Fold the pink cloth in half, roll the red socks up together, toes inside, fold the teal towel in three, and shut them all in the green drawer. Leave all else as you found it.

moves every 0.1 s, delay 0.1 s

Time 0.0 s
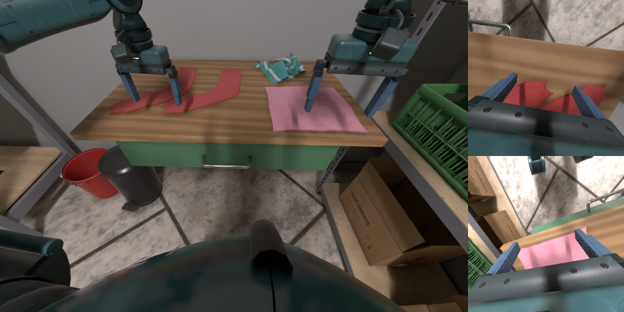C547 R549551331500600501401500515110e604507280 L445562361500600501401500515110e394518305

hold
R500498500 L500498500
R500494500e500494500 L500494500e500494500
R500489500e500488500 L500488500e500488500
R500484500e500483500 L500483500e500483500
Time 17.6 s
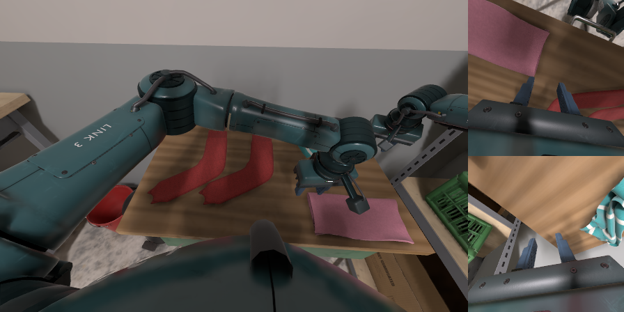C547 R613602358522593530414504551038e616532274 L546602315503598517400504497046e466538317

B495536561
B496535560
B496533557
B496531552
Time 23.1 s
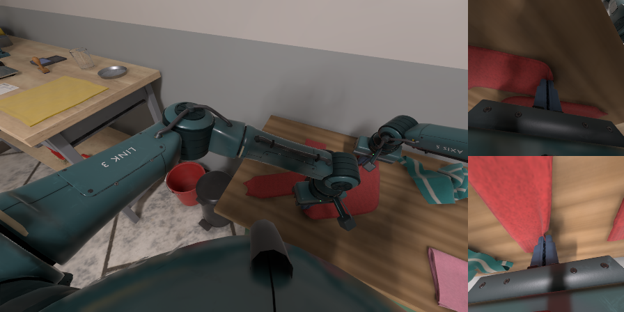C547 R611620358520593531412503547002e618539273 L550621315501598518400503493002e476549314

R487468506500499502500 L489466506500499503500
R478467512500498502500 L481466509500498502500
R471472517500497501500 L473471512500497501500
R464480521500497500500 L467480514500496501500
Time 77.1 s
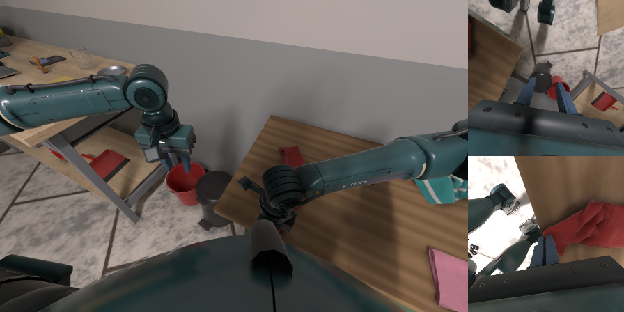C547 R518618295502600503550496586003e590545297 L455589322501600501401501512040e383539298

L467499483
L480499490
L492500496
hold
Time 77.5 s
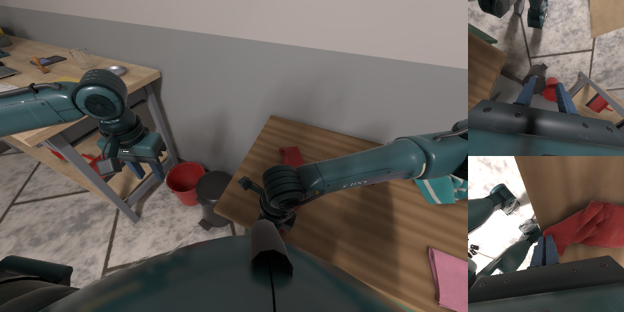C547 R518618295502600503550496586003e590545297 L445589317501600501401501512040e375539288

hold
hold
R501496502497501502500
R502492506494501504500
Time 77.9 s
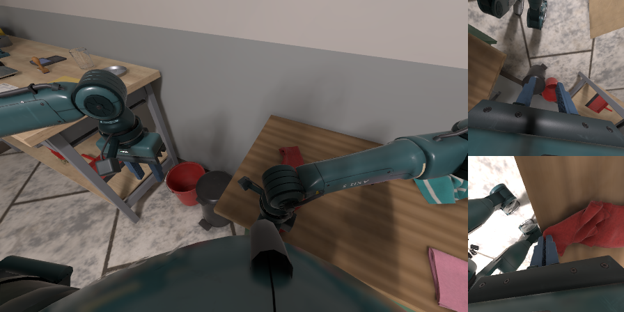C547 R518618295501600502551498586003e591545297 L446589317500600500401500512040e376539288

R505487511489501507500 L500500500
R508485516485502511500
R510486521481503514500
R511490525478503515500
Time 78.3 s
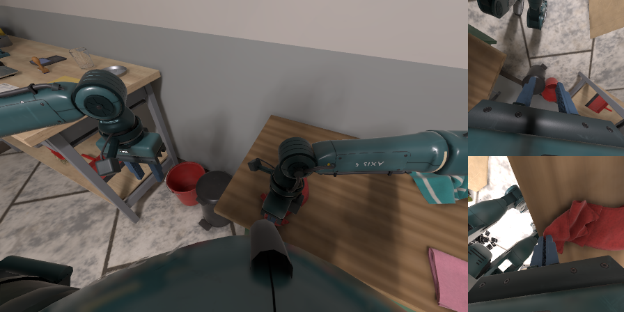C547 R521612302487597481551524583003e600545291 L445589317500600501401500512040e375539288

R512494526478503516500
R512498526479503515500
R513502526481503514500
R512505526482503513500
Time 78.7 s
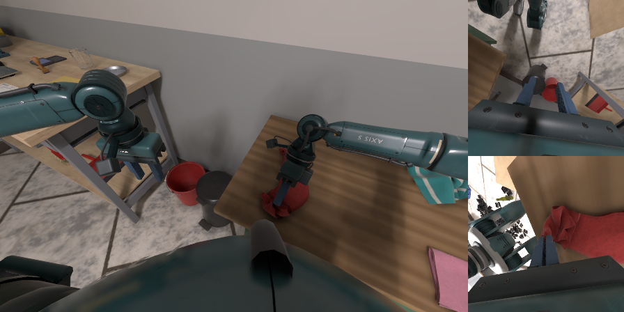C547 R527610313465581452545559567003e600552290 L445589317500600501401500512040e375539288

R511509522484502510500
R508512517486502508500
R504512509490501506500
R502510503495500504500
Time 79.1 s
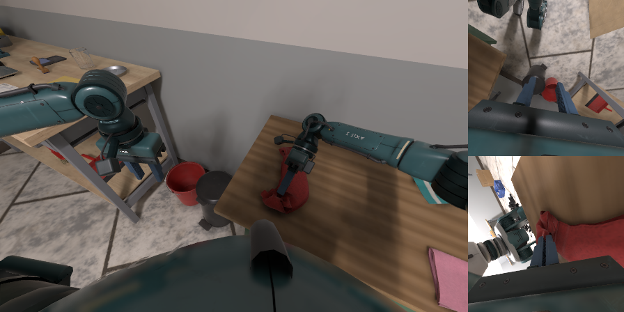C547 R530615320454563437537578551003e592560293 L445589317500600500401500512040e375539288

R500505500
hold
R500500500500500500500
hold
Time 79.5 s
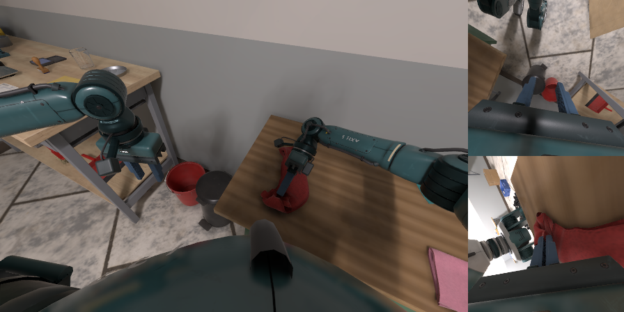C547 R530616320453562437536579550003e592561293 L445589317500600501401500512040e375539288

R500500500500501500539
R500499499
R500497499499500500500
R501494502
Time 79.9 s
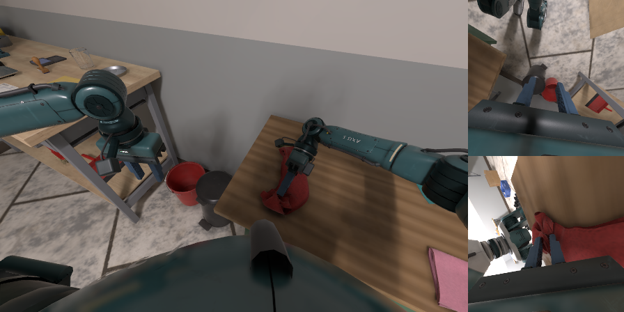C547 R530616320453561437536579549025e592561292 L445589317500600500401500512040e375539288

R502490504500500499500
R505486507503500497500
R506484509507500495500
R503485505515501488500
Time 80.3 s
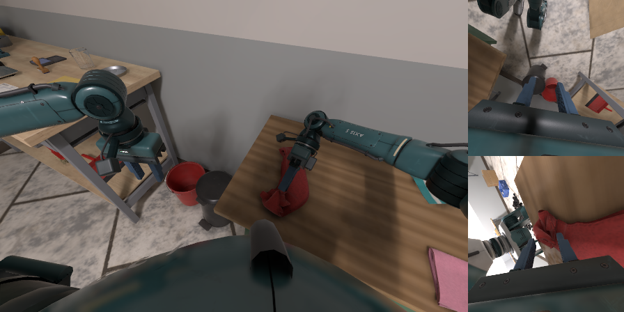C547 R532610323455566440539575553042e594556293 L445589317500600500401500512040e375539288

R499488498522502481500
R495491489527502476500
R492495483530503474500
R490499477530504475500
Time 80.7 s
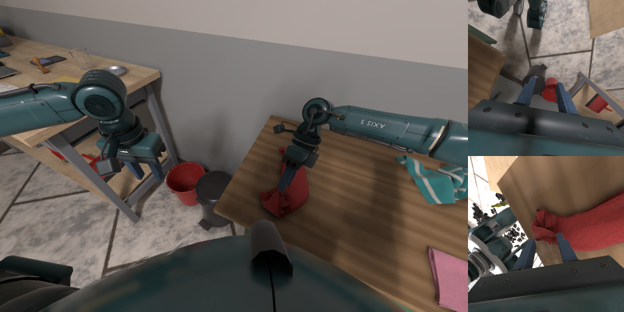C547 R530606319481595473560533573042e601543291 L445589317500600500401500512040e375539288

R489502473528505476500
R490502476522504481500e480478514
R494501484515503487500
R497501492508502493500
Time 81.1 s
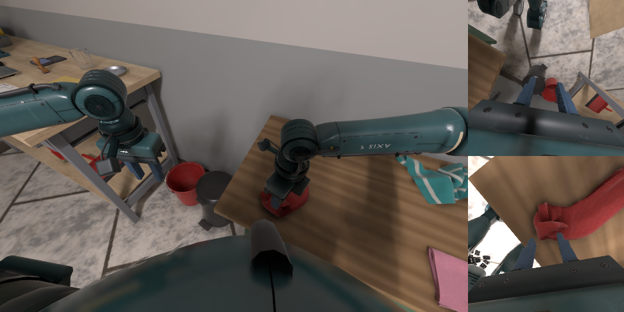C547 R526607310508599508568489573042e594533295 L445589317500600500401500512040e376539288

hold
R500500500
hold
hold
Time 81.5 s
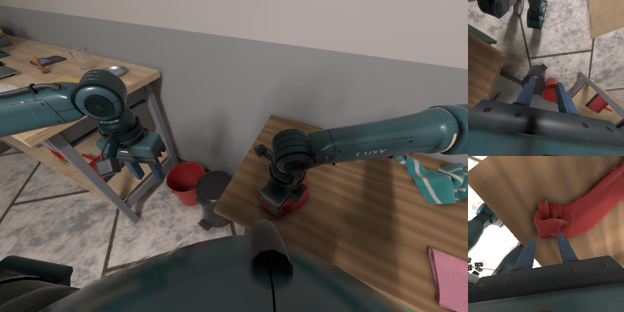C547 R526607309510599510568486572042e593533296 L445589317500600500401500512040e375539288

R498504500500502500500
R496508501500505500500
R493515502500508500500
R491521502500511500500
R491522501500510500500
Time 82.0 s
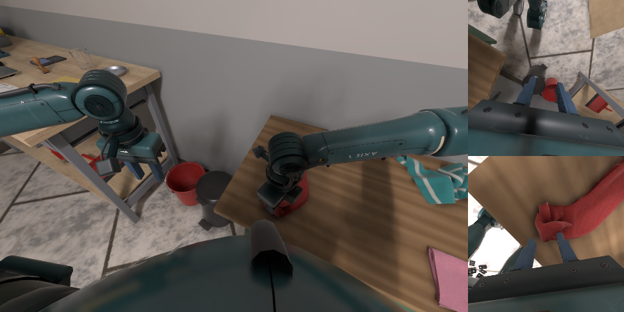C547 R524612310511599509574486565042e589537298 L445589317500600500401500512040e375539288

R493520501500507500500
R496516501500504500500
R499513500
R500509500
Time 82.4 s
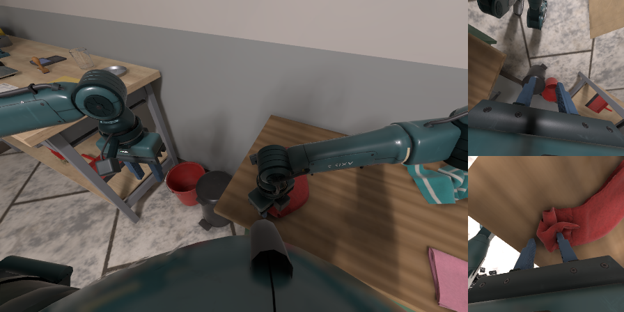C547 R521620310511599507580486558042e586542299 L445589317500600500401500512040e375539288

R500506500
R501506500500500501500
hold
hold
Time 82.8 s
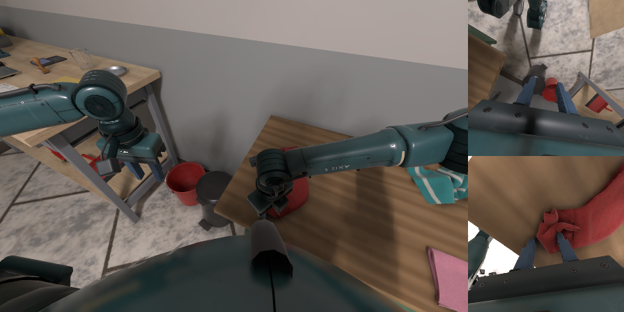C547 R521621311511599508581486558042e586543300 L445589317500600501401500512040e376539288

R501505500499500500460
R502504501499500500460
R504503502499500501462
R505503502
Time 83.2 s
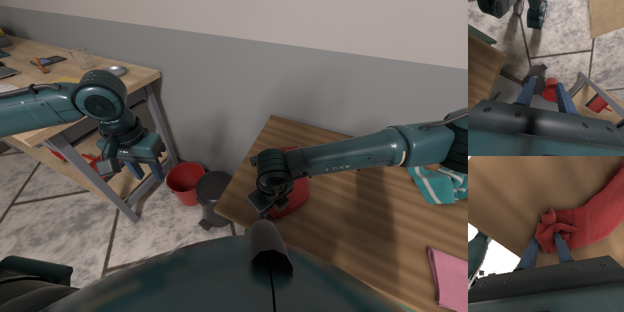C547 R522620311512599509581485557025e587542299 L445589317500600501401500512040e375539288

R505503502
R505503502
R506502502
R505502502
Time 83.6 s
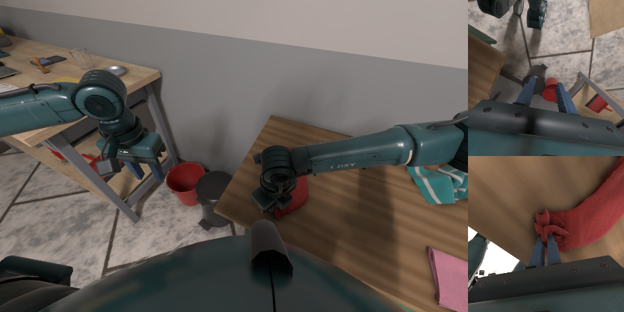C547 R524620312511599508581486557007e589542298 L445589317500600501401500512040e376539288

hold
hold
R501503500
R501503500499500500500
R503500502497499503500
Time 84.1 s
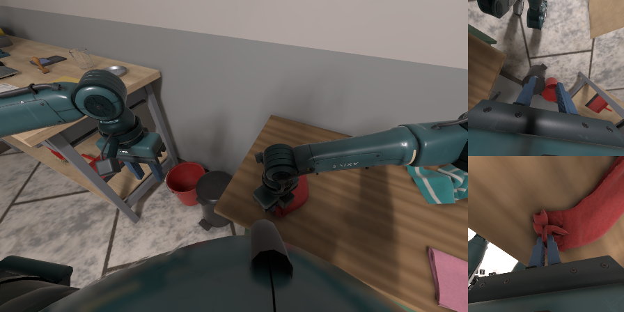C547 R524620313511599508581487557007e589542298 L445589317500600501401500512040e376539288

R505496503494499508500
R509490506489499514500
R512484509485498519500
R515482513483498523500
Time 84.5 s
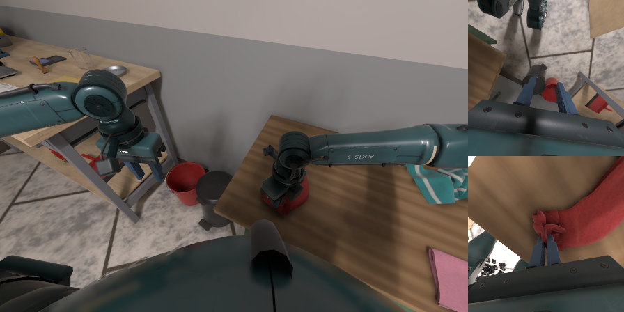C547 R528615315493599493580510560006e599542292 L445589317500600500401500512040e375539288

R517483516483497523500
R519489517483497522500
R521494517484496521500
R522500518484496520500
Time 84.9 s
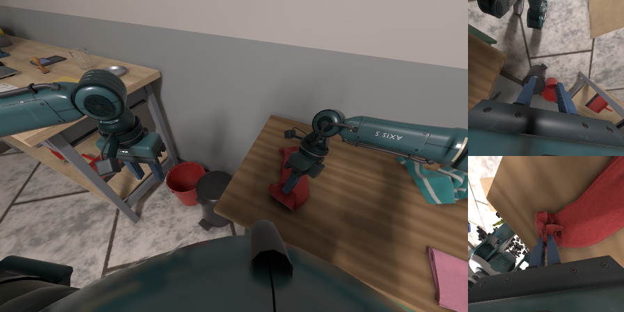C547 R536610322463587467567550555006e606548285 L445589317500600501401500512040e375539288

R521505518485497519500
R517510515487498516500
R512514510490499513500
R506513505493500508500
